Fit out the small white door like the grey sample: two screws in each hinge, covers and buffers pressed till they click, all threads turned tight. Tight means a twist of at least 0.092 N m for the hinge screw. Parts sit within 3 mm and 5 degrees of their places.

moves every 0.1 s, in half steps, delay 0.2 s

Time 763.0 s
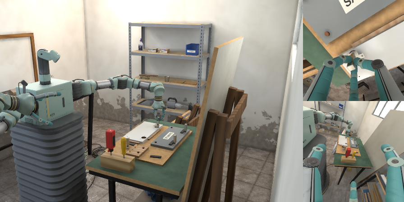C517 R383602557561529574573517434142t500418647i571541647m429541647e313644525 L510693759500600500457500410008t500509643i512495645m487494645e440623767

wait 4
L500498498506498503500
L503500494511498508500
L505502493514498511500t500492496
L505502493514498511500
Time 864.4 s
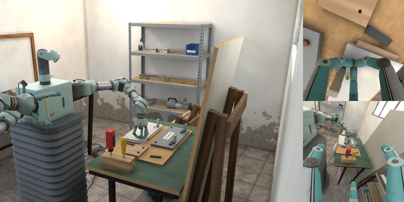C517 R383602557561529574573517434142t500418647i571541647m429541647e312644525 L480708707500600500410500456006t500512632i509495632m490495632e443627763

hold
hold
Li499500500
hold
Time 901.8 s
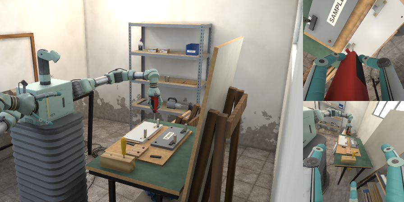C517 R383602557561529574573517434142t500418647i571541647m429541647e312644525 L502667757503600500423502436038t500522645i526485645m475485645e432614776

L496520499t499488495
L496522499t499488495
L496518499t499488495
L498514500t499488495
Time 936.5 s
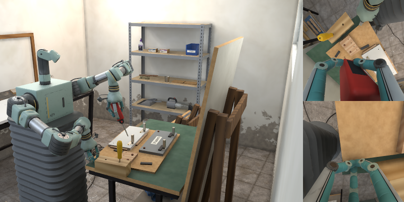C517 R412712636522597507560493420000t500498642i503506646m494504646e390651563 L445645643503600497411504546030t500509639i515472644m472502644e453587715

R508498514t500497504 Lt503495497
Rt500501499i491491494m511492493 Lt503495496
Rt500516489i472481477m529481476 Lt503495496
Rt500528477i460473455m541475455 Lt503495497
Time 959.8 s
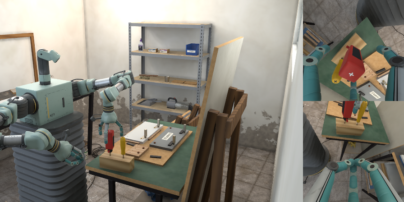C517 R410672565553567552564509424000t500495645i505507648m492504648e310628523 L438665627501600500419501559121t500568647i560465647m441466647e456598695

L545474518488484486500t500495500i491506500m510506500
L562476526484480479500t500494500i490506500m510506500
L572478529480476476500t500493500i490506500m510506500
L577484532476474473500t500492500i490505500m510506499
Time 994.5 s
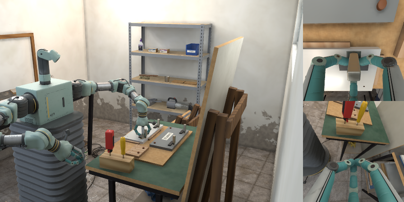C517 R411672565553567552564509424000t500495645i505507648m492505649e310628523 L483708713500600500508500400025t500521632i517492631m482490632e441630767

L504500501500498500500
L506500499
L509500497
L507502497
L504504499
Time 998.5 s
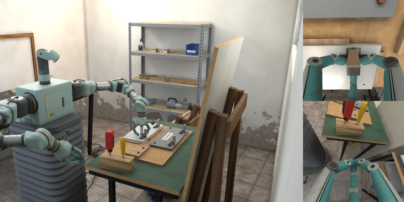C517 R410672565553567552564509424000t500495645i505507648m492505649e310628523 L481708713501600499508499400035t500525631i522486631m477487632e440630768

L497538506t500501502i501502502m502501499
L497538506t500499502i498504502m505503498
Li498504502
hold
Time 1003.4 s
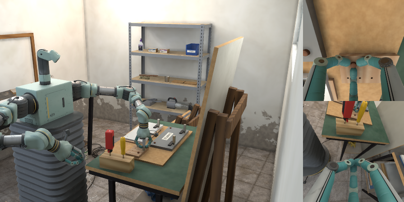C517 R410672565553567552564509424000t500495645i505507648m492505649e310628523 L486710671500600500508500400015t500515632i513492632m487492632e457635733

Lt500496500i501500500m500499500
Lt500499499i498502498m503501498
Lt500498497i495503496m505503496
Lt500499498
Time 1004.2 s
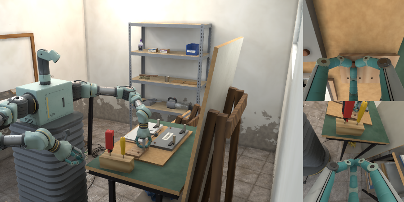C517 R410672565553567552564509424000t500495645i505507648m492505649e310628523 L485710671500600500508500400009t500513632i511494632m489494632e457635733

hold
L500498502
L500492502
Ri496496497 L500486502
L498482500
L498480500
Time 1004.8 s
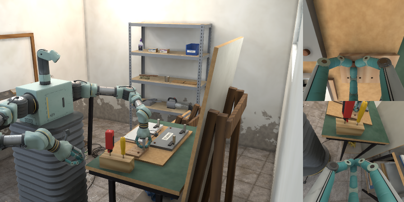C517 R410672565553567552564509424000t500495645i505507648m492505649e310628523 L486710671499600500508500400009t500513632i511494632m489494632e457634733

L498478500
L499470506
L499460516
L500450535
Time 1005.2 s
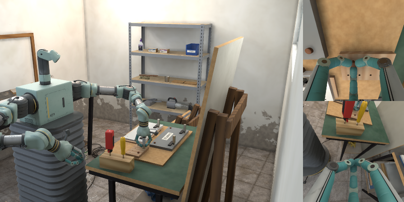C517 R410672565553567552564509424000t500495645i505507648m492505649e309628523 L486707671500600500508500400009t500513632i511494632m489494633e457632734

L499446559
L501446586
L500452610
L501456626
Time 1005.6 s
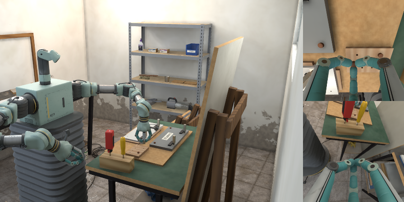C517 R410672565553567552564509424000t500495645i505507648m492505649e309628523 L486699677500600500508500400009t500513632i511494632m489494633e455627742

L502460633
L502460635
L502462633
L502466633
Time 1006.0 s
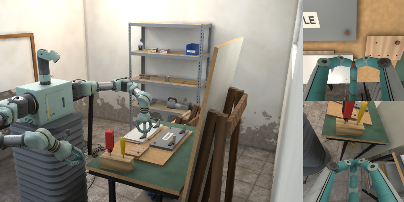C517 R410672565553567552564509424000t500495645i505507648m492505649e309628523 L486692696500600500508500400009t500513632i511494632m489494633e449624755

L500478632
L500494632
L500512632
Ri495496497 L501526630
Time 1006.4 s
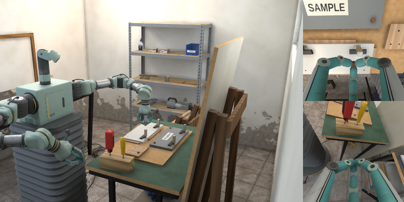C517 R410672565553567552564509424000t500495645i505507648m492505649e310628523 L487687722500600500508500400009t500513632i511494632m489494633e436622773

L499538630
L497544628
L497548628
L499548628500500498500
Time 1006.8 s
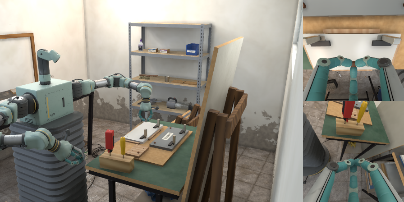C517 R411672565553567552564509424000t500495645i505507648m492505649e310628523 L487692745499600500508500400009t500513632i511494632m489494633e426624781

L499546628
L499544620
L498540603
L498532579
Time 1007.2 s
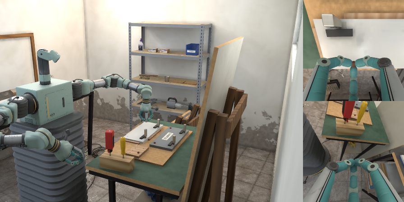C517 R411672565553567552564509424000t500495645i505507648m492505649e310628523 L487700767500600499508499400009t500513632i511494632m489494632e421625786

L499522553
L499510528
hold
L498498502
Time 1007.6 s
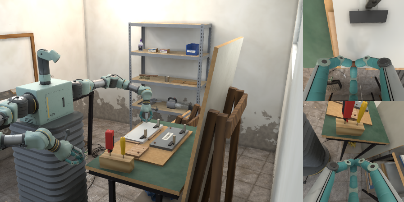C517 R411672565553567552564509424000t500495645i505507648m492505649e310628523 L488706781500600499508499400009t500513632i511494632m489494633e420626786

hold
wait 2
Lt500498500m504503497
L496496497
hold
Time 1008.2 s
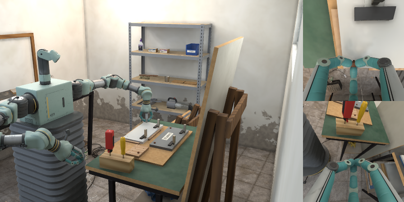C517 R411672565553567552564509424000t500495645i505507648m492505649e310628523 L488707781500600500508500400009t500513632i511494632m489494632e420626786

hold
L498496498
hold
hold
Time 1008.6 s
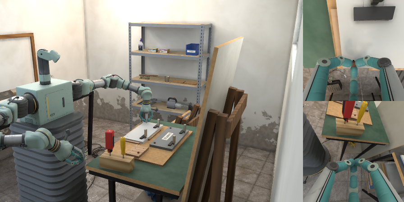C517 R411672565553567552564509424000t500495645i505507648m492505649e310628523 L488707781500600500508500400009t500514633i511494632m489495632e420626786

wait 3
Rm507499497 Lt500497498i495502497
hold
hold
L496498499
L496500501
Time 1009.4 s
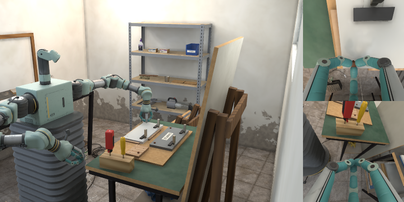C517 R411672565553567552564509424000t500495645i505507648m492505649e310628523 L488707781500600500508500400009t500513633i510494632m489495632e420626786

L496502501
L496502501
L496502499
L498502500
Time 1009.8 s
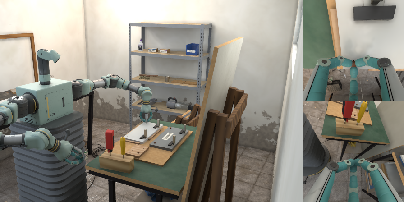C517 R411672565553567552564509424000t500495645i505507648m492505649e310628523 L487708781500600500508500400009t500513633i510494632m489495632e420626786

L498502500
L498502500
hold
hold
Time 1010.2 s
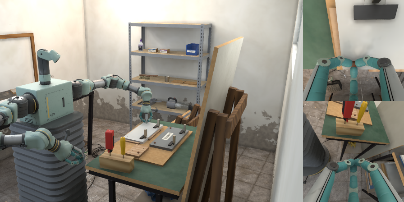C517 R411672565553567552564509424000t500495645i505507648m492505649e310628523 L487708781500600500508500400009t500513633i510494632m489495632e420626786

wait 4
L498500500t500493495i492505494m509504494
L498502500
Lt500498499i497502498m503502498
Lt500502501i501500500m499500500
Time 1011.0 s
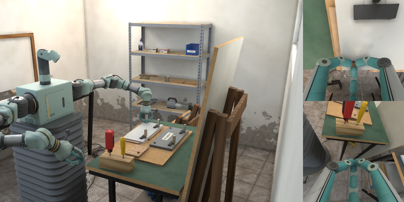C517 R411672565553567552564509424000t500495645i505507648m492505649e310628523 L487709781500600500508500400008t500513632i511494632m489495632e421627785

Lt500503501i502499500m498499500
Lt500504500i503498500m497498500
Lt500504500i503498500m496498500
hold
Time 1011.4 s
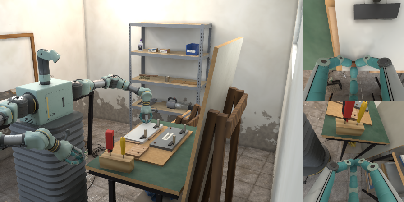C517 R411672565553567552564509424000t500495645i505507648m492505649e310628523 L487709781500600500508500400012t500515633i512493633m488494633e421627785

Li502499500
Lm499499500
Li501499500
Lm500499500
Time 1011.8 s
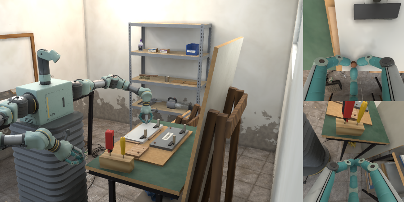C517 R411672565553567552564509424000t500495645i505507648m492505649e310628523 L487709781500600500508500400020t500518633i515491633m484491633e421627785

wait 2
L496490499
L496484499
L498478500
L498478500t500495500i496502500m504502500
Li496503500
L498488498t500495500i496503500m505502500
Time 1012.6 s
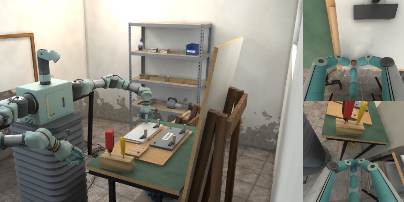C517 R411672565553567552564509424000t500495645i505507648m492505649e310628523 L487707781500600500508500400020t500518633i515491633m485491633e420626786

Lt500495500i495503500m505503500
L498496498t500496500i495502500m505503500
Lt500495500i495502500m505503500
L498500500t500495500i495503500m505503500
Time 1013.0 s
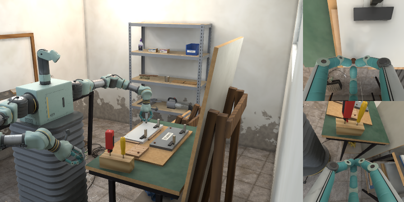C517 R411672565553567552564509424000t500495645i505507648m492505649e310628523 L487706781500600500508500400007t500512633i510494633m490494633e420626786

L498504500t500495500i495503500m504503500
L498508500t500498499i497502498m503502498
L496514499t500497497i495503496m505503496
L496516499t500496497
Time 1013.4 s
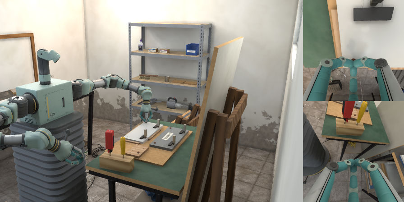C517 R411672565553567552564509424000t500495645i505507648m492505649e310628523 L487706781500600500508500400000t500508634i507496634m493496634e420626786

L496522499t500491495i489506492m511506492
L498528502t500487491i484510486m517510486
L498534502t500485490i482511484m520511484
L498536502t500486490i482512484
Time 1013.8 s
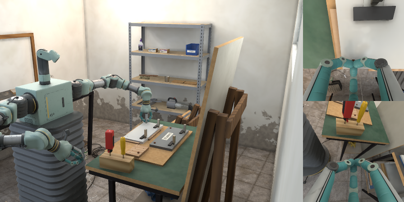C517 R410672565553567552564509424000t500495645i505507648m492505649e310628523 L487708781501600500508500400000t500507632i506495633m493496633e421626785

L498534502i483511486
hold
hold
L498522502
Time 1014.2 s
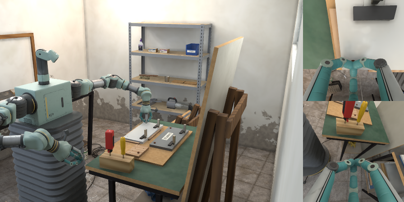C517 R410672564553567552564509424000t500495645i505507648m492505649e310629523 L487708781502600500508500400000t500506631i505496631m494497631e421627785

L498510502
L498500502
L498488502t500488492m518510486
L497482495500500498500t500494495i490507491m511506491
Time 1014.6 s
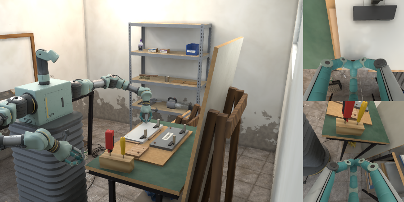C517 R410672565553567552564509424000t500495645i505507648m492505649e310629523 L487708781500600500508500400000t500506631i505496631m494497631e421627785

L495478485501500494500t500506499i503499498m498498498
L491472462502500488500t500514500i512494500m489493500
L489466439502500480500t500514501i513493501m488492501
L487460412501500470500
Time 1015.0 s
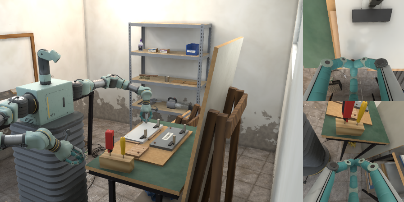C517 R411672565553567552564509424000t500495645i505507648m492505649e310628523 L487706779503600500508500400004t500511631i508495630m492496631e418626787

L487458394502500464500
Re504502501 L485456379503500460500t500501500e470502517
L484456373504500458500
Rm506498497 L485458371502500458500
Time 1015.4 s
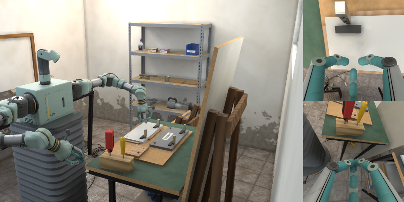C517 R410672565553567552564509424000t500495645i505507648m492505649e310628523 L486700765519598502508501400026t500521633i518490632m482490633e413624790

L485458371502500458500
L484460373501500462500
L484460373502500468500
L486466374500500476500e580500450
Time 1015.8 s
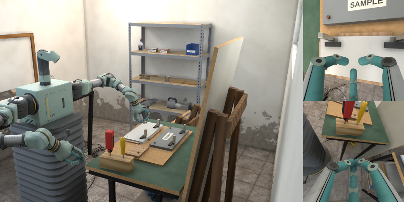C517 R410672565553567552564509424000t500495645i505507648m492505649e310629523 L484692740546589504508501400026t500521633i518489632m482489633e413625790

Re504494499 L488474374501500484500e595494434
L488490374499500494500e604494417
L490504374499500504500e607498405
L488520374499500516500e605502393
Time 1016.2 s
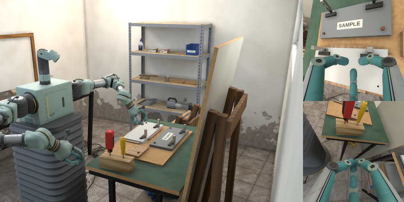C517 R411672565553567552564509424000t500495645i505507648m492505649e310628523 L483687717556583505508500400026t500521633i518489632m482489633e428625780

L490528374497500526500e598500384
L490534374498500534500e588502382
Re506496499 L492536377497500538500
L492534377496500542500
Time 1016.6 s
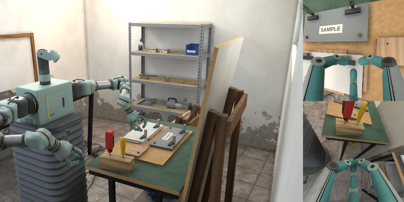C517 R411672565553567552564509424000t500495645i505507648m492505649e310628523 L481692695545589504508500400026t500521633i518490632m482489633e445625761

L492534377494500542500
L492536377494500542500
L493536381495500540500
L495534395496500536500
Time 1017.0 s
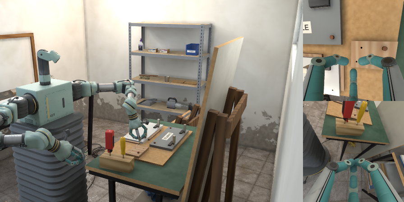C517 R410672565553567552564509424000t500495645i505507648m492505649e310627523 L479699673521598502508501400026t500521633i518489632m482489633e455628740

L495530416497502528500
L496522444496502520500
Rm507498497 L496514469498500512500
L498506489
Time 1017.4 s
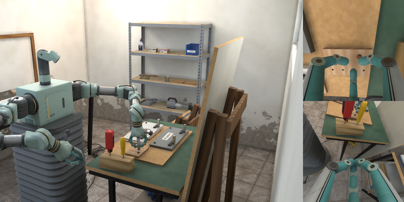C517 R410672565553567552564509424000t500495645i505507648m492505649e310627523 L478705657502600501508501400026t500521633i518489632m482489633e459632724

L498502498
hold
hold
hold
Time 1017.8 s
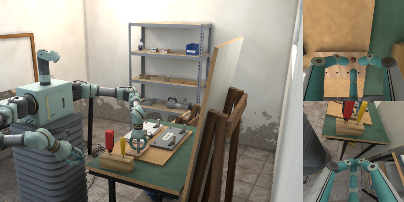C517 R410672565553567552564509424000t500495645i505507648m492505649e309627523 L478706655500600500508500400026t500521633i518489632m482489633e459633722

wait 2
L499498506
hold
L499498506
L499498504
hold
